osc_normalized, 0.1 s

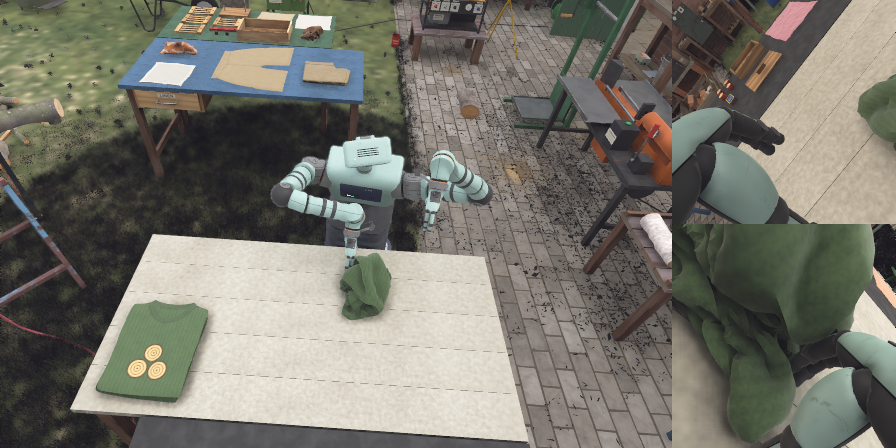R 513 18 34, 0 0 -100, 100 1 0, 66, tips 12 0 105, 17 78 105, 3 79 105. L 495 267 325, 0 0 -100, -100 0 0, 81, tips 13 10 103, 18 -89 104, 3 -90 105. Base. Camera 1564 105 1372, -68 -10 -73, -19 98 4

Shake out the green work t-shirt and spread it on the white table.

[0.001, -0.001, -0.016, 0.000, 0.000, 0.000, -0.63, 0.000, 0.000, 0.000, 0.000, 0.000, 0.000, 0.000, 0.000, 0.000, 0.000, 0.000, 0.000, 0.000, 0.000, 0.000, -1.00, 0.000, 0.000, 0.000, 0.000, 0.000, 0.000, 0.000, 0.000, 0.000, 0.000, 0.000, 0.000]
